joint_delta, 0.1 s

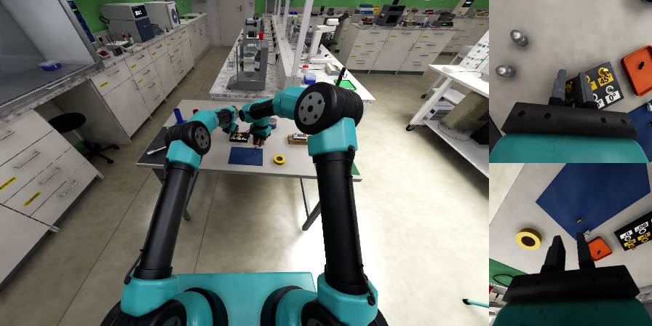R joints -18 50 83 -21 56 67, 709 -87 942, 0 3 -100, 58 81 3, 22. L joints -11 69 50 2 30 145, 906 47 881, 50 -40 -77, -63 -77 -1, 18. Camera 49 -1 1500, 68 -1 -74, -2 -100 0

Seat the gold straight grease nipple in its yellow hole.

R499504499499496393500 L494480498501525509514
